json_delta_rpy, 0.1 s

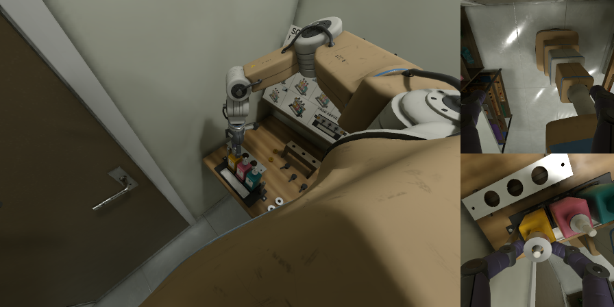R 376 -333 1008, 0 -1 -100, -90 44 -1, 29, tips 0 -23 146, 0 23 147. L 332 230 1363, -18 0 -98, 0 -100 0, 126, tips 0 75 146, 0 -74 147. Base. Head -40 55. Camera 71 -48 1582, 44 -37 -82, -64 -77 0

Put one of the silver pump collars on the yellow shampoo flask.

{"right": {"grip": 0.11}}
